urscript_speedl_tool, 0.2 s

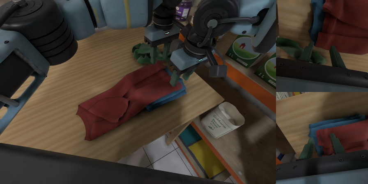R 141 305 272, -3 100 7, -87 1 -49, 45. L 83 307 384, 3 100 -6, -88 0 -48, 45. Base. Head 9 54. Camera 1231, 0 81 58, 100 0 0

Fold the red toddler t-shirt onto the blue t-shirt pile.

speedl(in_tool([0.010, 0.060, -0.040, 0.00, 0.00, 0.00]), a=5) # right
rq_move(152) # right
speedl(in_tool([-0.012, 0.059, -0.039, 0.00, 0.00, 0.00]), a=5) # left
rq_move(151) # left
set_base([0.000, 0.000, 0.00])
set_head([0.00, 0.00])
